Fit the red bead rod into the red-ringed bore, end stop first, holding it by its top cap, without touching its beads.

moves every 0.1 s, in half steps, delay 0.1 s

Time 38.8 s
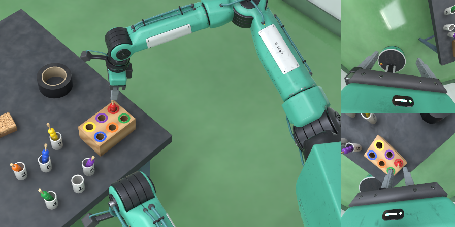C554 R475834510489599498483501599030e571764536 L496798375500600500483500599110e550757300

R504454498
hold
R504496498
R504498498
hold
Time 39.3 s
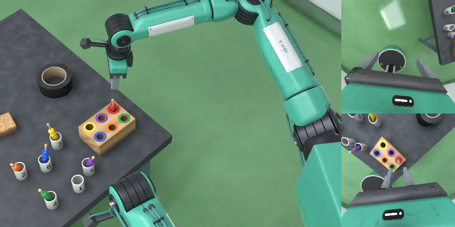C554 R475827510490599498483501599030e571763535 L496798375500600500483500599110e550757300

hold
hold
hold
hold
hold
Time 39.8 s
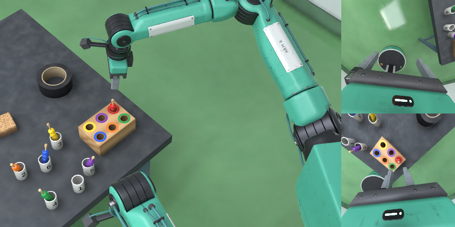C554 R475827510490599498483501599030e571763535 L496798375500600500483500599110e550757300

hold
hold
hold
hold
hold
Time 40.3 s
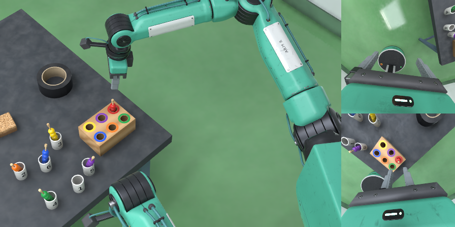C554 R475827510490599498483501599030e571763535 L496798375500600500483500599110e550757300

done
